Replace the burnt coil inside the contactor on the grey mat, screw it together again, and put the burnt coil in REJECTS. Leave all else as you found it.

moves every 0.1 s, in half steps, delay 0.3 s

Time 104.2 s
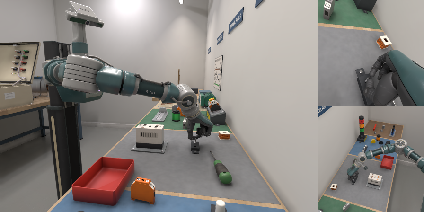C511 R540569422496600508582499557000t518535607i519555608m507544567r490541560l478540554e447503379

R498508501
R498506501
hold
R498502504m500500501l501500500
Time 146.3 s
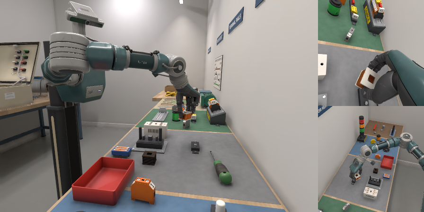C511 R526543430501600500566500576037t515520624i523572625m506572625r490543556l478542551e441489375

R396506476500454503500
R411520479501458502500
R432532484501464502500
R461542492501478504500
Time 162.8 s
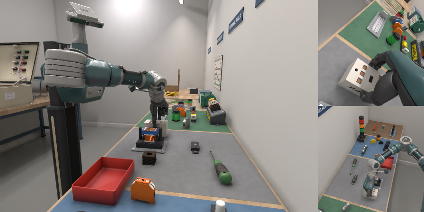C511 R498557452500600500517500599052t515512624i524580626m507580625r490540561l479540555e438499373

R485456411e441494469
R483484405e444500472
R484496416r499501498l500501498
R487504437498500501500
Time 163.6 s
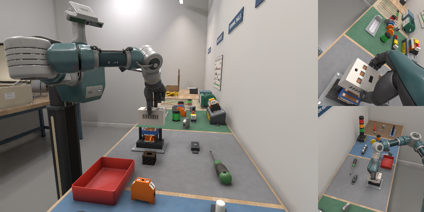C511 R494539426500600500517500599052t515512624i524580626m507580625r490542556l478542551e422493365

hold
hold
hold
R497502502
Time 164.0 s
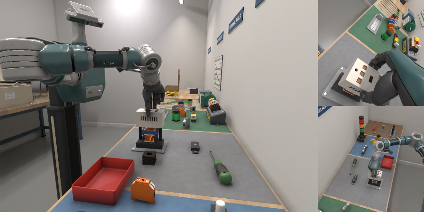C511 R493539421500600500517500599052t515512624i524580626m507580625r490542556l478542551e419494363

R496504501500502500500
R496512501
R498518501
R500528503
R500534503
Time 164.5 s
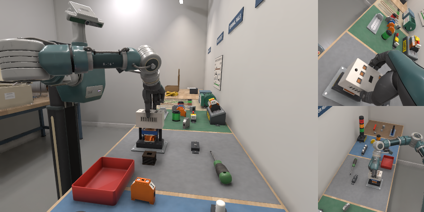C511 R493540421500600500518500598052t515512624i524580626m507580625r490542556l478542551e418495363

R497536502
R497534502e496508498
R498530504e500504500
R500524503
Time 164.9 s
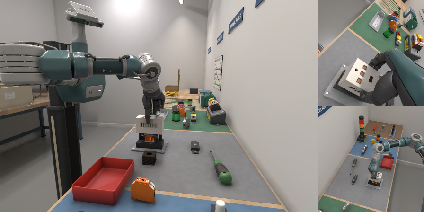C511 R493546421500600500518500598052t515512624i524580626m507580625r490542556l478542551e418497363

R500518503
R500512503
hold
hold
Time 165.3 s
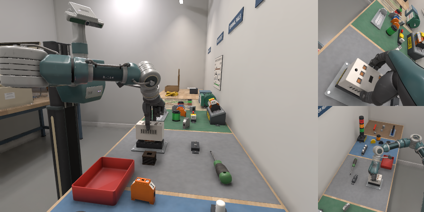C511 R493552421500600500518500598052t515512624i524580626m507580625r490542556l478542551e418498363

R498500501
hold
hold
hold
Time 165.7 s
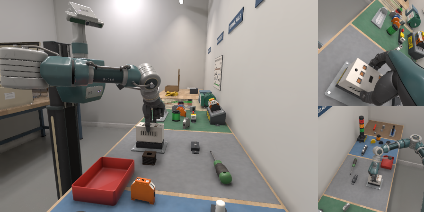C511 R493554421500600500518500598052t515512624i524580626m507580625r490542556l478542551e418499363

hold
R498498504499500498500
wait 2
R498500501
R498502501
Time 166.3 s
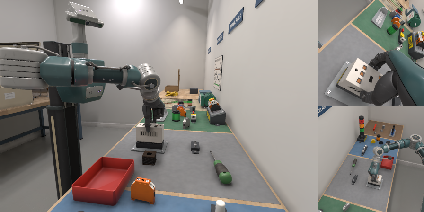C511 R493554421501600500518500598052t515512624i524580626m507580625r490542556l478542551e418499363

R498502501
R500502503
R500502503
R500504503
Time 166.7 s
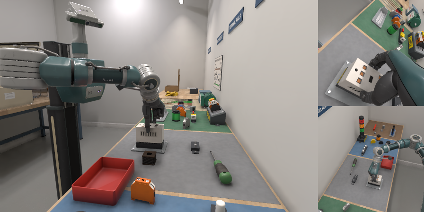C511 R493554421501600500518500598052t515512624i524580626m507580625r490542556l478542551e418499363

hold
hold
hold
Rt501511499i500495499m499494499
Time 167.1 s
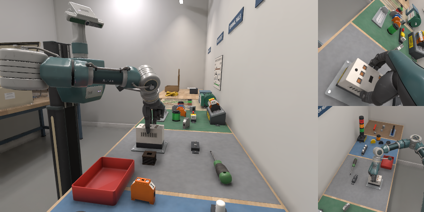C511 R493555421501600500518500598052t515512624i524580626m507580625r490542556l478542551e418500363

R497498502t500501500i500500501m500499500
Rt500499500i500501500m500501500
R498492501t500499500i500502500m500502500
R500476503t500498500i500502500m500502500
R500456503t500498500i500503500m500503500
R498448504t500492500i500508500m500508500r500500503l500499503
R498452501t500488500i500513500m500513500r500499504
R500460503t500490500r500498508l501498506
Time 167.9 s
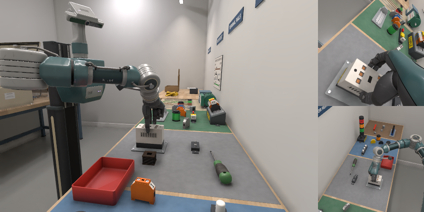C511 R493553421501600500518500598057t515510624i524582626m506582625r490542556l478542551e418499363

R500470503r500499506
R500482503l500500503
Rr500500502l500500502
Rr500500502l500500502
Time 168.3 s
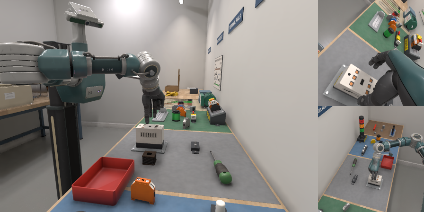C511 R493544421501600500518500598080t515499625i524594626m506594626r490541560l478540554e418496363

hold
hold
Rt500499500i499502500m499494499
Rt500496500i496505499m498473491
Rt500493499i493508498m499457474
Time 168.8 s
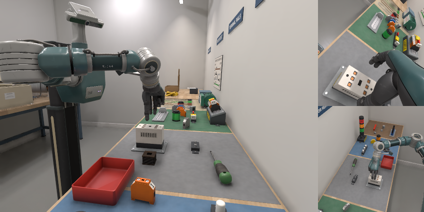C511 R493541421501600500518500598083t515497624i524596626m506596625r490540566l478540559e418496363

Rt500492499i493507498m500459458
Rm501474459
Rm501490475
Ri499501500m501497493
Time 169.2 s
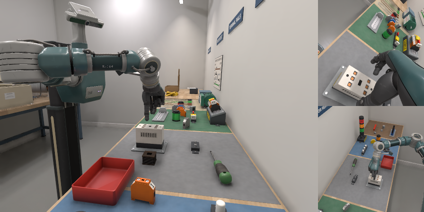C511 R493542421501600500518500598074t515492624i519602625m506561609r490540566l478540559e418496363

Rm500499496
hold
hold
R523504500500510500500t500507501i499497501e507494502
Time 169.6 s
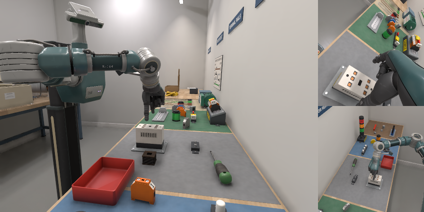C511 R493542421501600500518500598071t515488623i516606624m506544577r490540566l478540559e418496363

R551508494500522500500t500512501i499492502e520494507
R576514490500534500500t500515500i499489502e535496513
R587518489500540500500t500512495i500488501
R593518487499542498500t500512489i500489495
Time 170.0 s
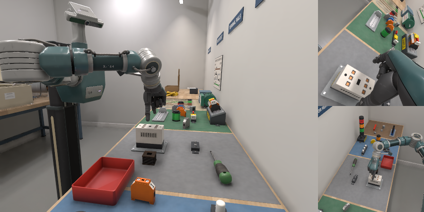C511 R496542420501600500523500597067t515492624i515605624m506543574r490540566l478540559e419495363

R593518487499542498500t501512484i500490492
R593522487499544498500t501510487i501490485e549500525
R593528487499544498500t501511492i501490486e553496530
R584536489499542498500t501510497i502490490
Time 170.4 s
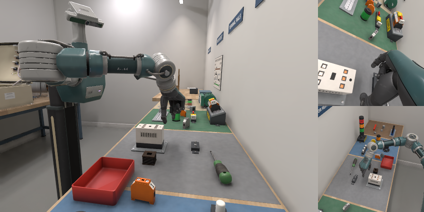C511 R514546417500600500548500588041t515509617i515588624m506543574r490540566l478540559e427495367

R571546491499538498500t501506499i502490496
R548550494499534498500i501493499
R529548498499526498500t500502500i500495500
R511542502500516500500t500499500i500495500
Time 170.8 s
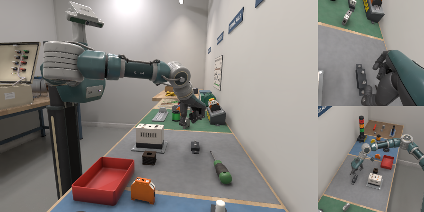C511 R532552415500600500572500570022t517522607i516575608m506543574r490540566l478540559e438495373

R502534503t500500499
R498520501499502498500t500502500
Rt500504500
Rt500501500i500498500
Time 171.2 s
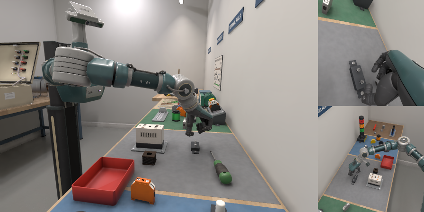C511 R538562414499600500582500557016t517524607i517568608m506543574r490540566l478540559e442498375

Rt500503499i501496499m500500499r500500499l501500499
R500500503t500503500i500498500m500500501r500500501l501499501
R500508503t500501499i500498499m500500501r501500500l501500500
R500518503t501504498i501495498m500500499r500500498l500500499
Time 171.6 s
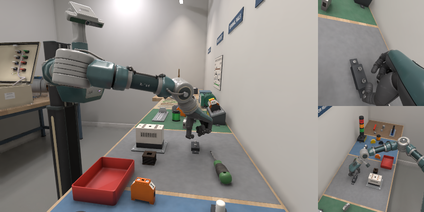C511 R538564414500600500582500557013t517526606i517566608m506543574r490540566l478540559e442499375

R498522501t500501500i500499500m500501500r500500499l500500501
R498520501503500500500t500502500i500498500m500501499l500500499
R497518502t500500501i499502501m500500501r500500501l500500501e504508502
R498518504500500500500t500500501m500500501r500500501
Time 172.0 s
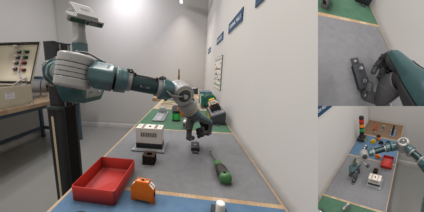C511 R538566414500600500582500557007t517530605i518562607m506543573r490540565l479539559e443500376

R500512503
R498510504
hold
hold
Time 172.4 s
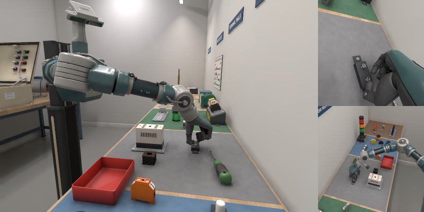C511 R538570414500600500582500557008t517530606i518563607m506543574r490540566l478539559e443502376

hold
Rt500505500i500495501
hold
hold
Rt500502500i501494500
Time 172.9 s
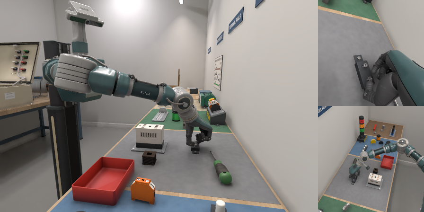C511 R538571414500600500582500557008t517530607i518563608m506543574r490540566l478539560e443502376

Rt500501500i501494499
Rt500501500i501494499
Rt500498499i500499499
Rt501502498i501497498m500500498r500500498l500500499
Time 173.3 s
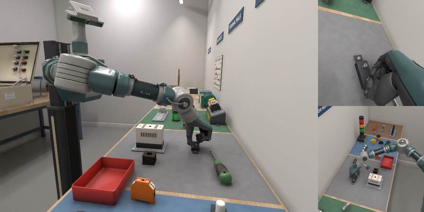C511 R538571414500600500582500557000t517535607i518557609m506543574r490540566l478539560e443502376

R498498501m500500497r500500497l501500497
R498494501i500497498m500500497
R498490501i500496498m500500497r500500497
R498486504m500500497r500500497l500500498
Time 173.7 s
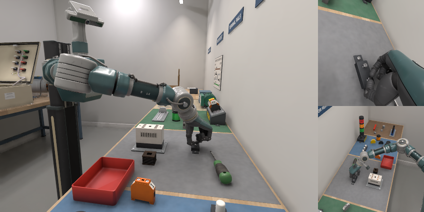C511 R538571414500600500582500557000t517534606i519555608m506543573r490540565l478539559e443502376

R498484504t500503498m500500497l500500498
R497480502
R487468502500496500500m500501498r500501498l500501498
R472448506500488500500
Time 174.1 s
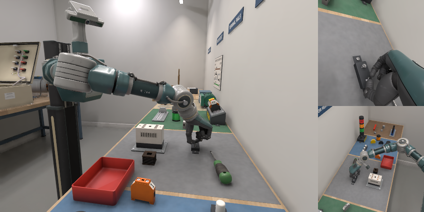C511 R538569414500600500582500557000t518534607i519555608m506544569r490540561l479539556e443502376

R454430509500482500500
R444420512500476500500e463472478
R432424514500474500500e453470475
R419436516500474500500e447476473
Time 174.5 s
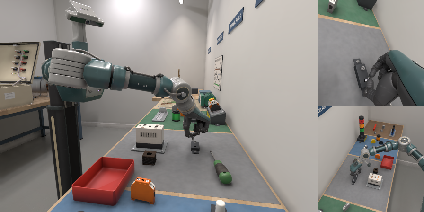C511 R534561414500600500579500561000t518534606i519555608m506545567r490541559l478540554e440499374

R408456517501474502500
R401478518500474503500
R398492517500474503500
R396498519500476500500e433508475
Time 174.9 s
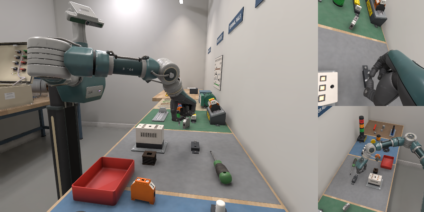C511 R522548416501600500569499573001t518534606i519555608m506545567r490541559l478540554e431493369

R405500520501478502500e436506478
R418500517501480502500e449504486
R435502514501484502500
R450502510500486500500
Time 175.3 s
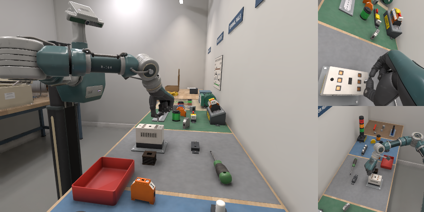C511 R499545420501600500553500585001t518534606i519555608m506545567r490541559l478540554e417494363

R462504509
R472508506500496503500
R484508505
hold
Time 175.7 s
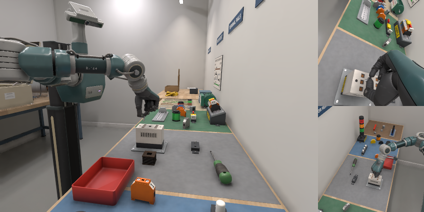C511 R486546422501600500543499590001t518534606i519555608m506545567r490541559l478540554e408495360

R498500504500500500500
Rt499503499r500501500
hold
hold
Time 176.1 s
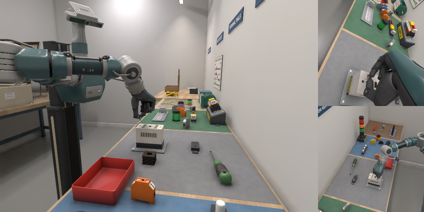C511 R483547423499600500542500591001t518534606i519555608m506545567r490541559l478540554e406496360

R498502501499500498500
R498506501499500496500
R497510502499500496500t500503498m500499500r500500501l500500501
R497512502499500496500m500499501
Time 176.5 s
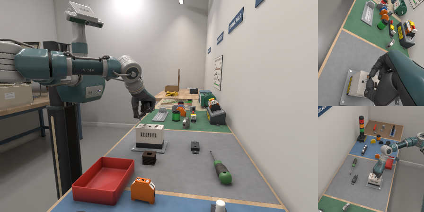C511 R483547423500600500542500591001t517534607i519554608m506545567r490542559l478540554e406496360

R497512502498500497500
R498508504
R498506504
R500504503
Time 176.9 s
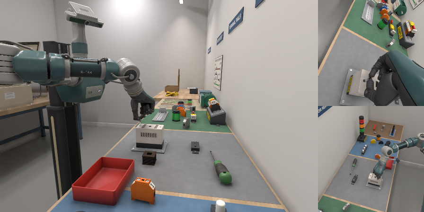C511 R483549423503600500542499591000t517534607i519554608m506544567r490542560l478540554e404496360

R498506501
R498506501
R497506502
R498504504
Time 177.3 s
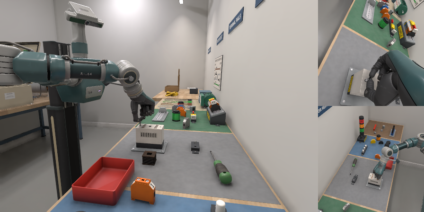C511 R483551423503600499542500591000t517534607i519555608m506544568r490542560l478540554e404497360

R500504503
R500504503
hold
hold
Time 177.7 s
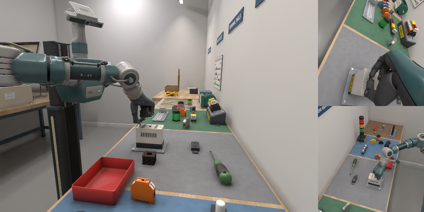C511 R483552423503600499542500591000t517534607i519555608m506544568r490542560l478540554e404497359

hold
Rt500502499i500498499
Rt500501500i500499500
R498496501t500499500i500501500
R498494501t500498500i500502500
R500484503t500497500i500503500
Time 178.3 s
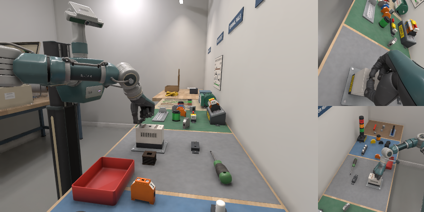C511 R483552423503600499542500591000t517534607i519555608m506544568r490542560l478540554e404498359

R505478504t500494501i499509500m500500502r500500502l500500502
R534480502500508500500t500493501i499510500m500499503r500498503l501499503
R567490502500518500500t500497500m500500505r500498503l501499504e548484511
R594496501500524500500t500500499m500500504r500499503
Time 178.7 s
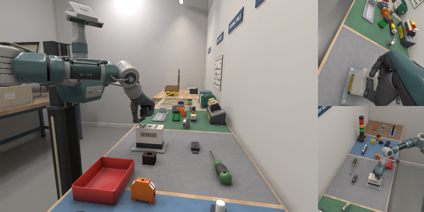C511 R483550423503600499542499591003t517532607i519557608m506544568r490542560l478540555e404497359

R601498501500526500500m500501503l500500502
R604500501501528502500r500500502l500500501
R603502500500528500500m500500501e576490530
R601508501500528500500
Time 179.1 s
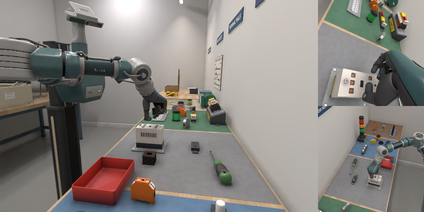C511 R498548422502600499553499585012t517528607i518566608m506543573r491540564l479539558e413494362

R598518501500526500500
R591536501500526500500
R581548501500526500500
R561552501500522500500e549518531
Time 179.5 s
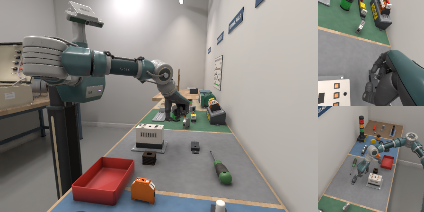C511 R519550422501600500569500573012t517528607i518566608m506543574r491540565l479539559e429493368

R546546501499518498500e537516525
R533536500499512498500e527516519
R523528500e522518516
R512514503
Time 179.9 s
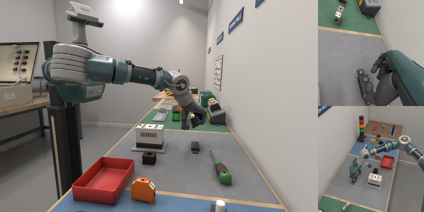C511 R535559422500600500580500560012t517528607i518566608m506543574r491540565l479539559e441496375

hold
hold
hold
R498510501500502500500t501502500i500497500
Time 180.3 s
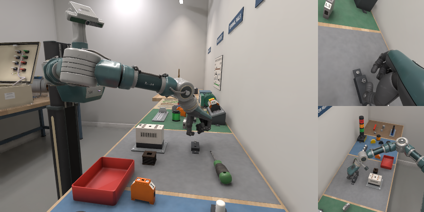C511 R539564422500600500582500557012t517528607i518566608m506543574r491540565l479539559e446498378

R498520501t501502499i500497499m500500499
R500524503t500502500m500500501
R498518504499500498500t500502499i500498499m500500499
R498518504t500501500i500500501m500500501
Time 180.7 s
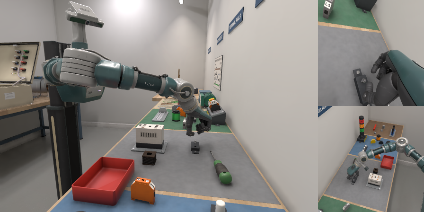C511 R539565422500600500582500557010t517529607i518565608m506543574r491540565l479539559e446499378

R497518502i500498500m500500499
R498514501i500501500m500500501
R498508501
Ri500501500
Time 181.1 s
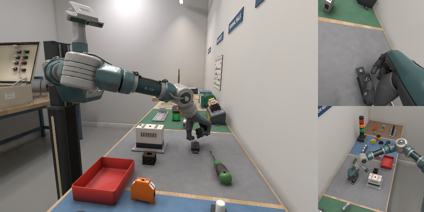C511 R539569422500600500582500557007t518531606i518563608m506543574r491540565l479539559e446501378

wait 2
Rt500505500i501495500
R498498504
Ri500495500
Ri500495500
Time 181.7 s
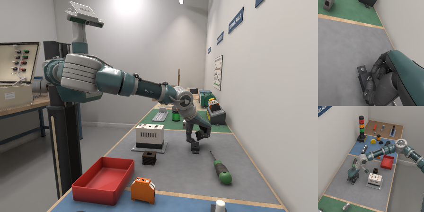C511 R539571422500600500582500557008t518531606i518564608m506543574r491540565l479539559e446502378

Ri500495500
Rt500501500i501495500
Rt500498500i500499500
Rt500501498i500498498m500500498l500500499
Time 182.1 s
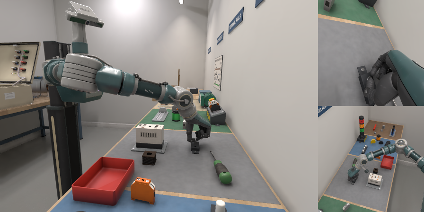C511 R539571422500600500582500557000t518536606i518558608m506543574r491540565l479539559e446502378

Ri500498498m500500497r500500497l500500497
R500496503t501503498i501496498m500500497
R500490503m500500497
R500486503m500500497r500500497l501501498
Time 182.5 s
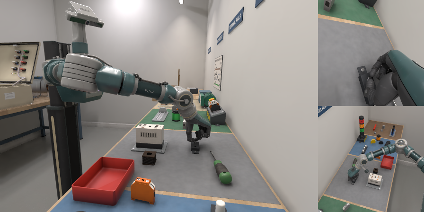C511 R539571422500600500582500557000t518535606i519556608m506543574r491540565l479539559e446502378

R497482502t500503499m500500497l501501498
R497482502m500500497r499501498l500501498
R486468501500494500500
R469448499500482500500e481480485
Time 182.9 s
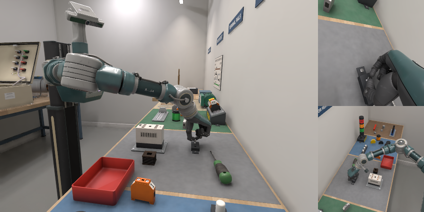C511 R539570422500600500582500557000t518535606i519555608m506543570r491540562l479539556e446502378

R450426498500472500500m500501499r500501499l500500499
R440418498500466500500
R428424497500462500500
R416438496500460500500
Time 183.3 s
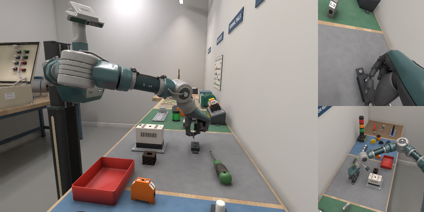C511 R537563422500600500579500561000t518534606i519555608m506543567r490540560l478541554e444499376

R412458494501464502500e444492470
R418478495500470503500
R429494496500474503500
R444500500501480502500
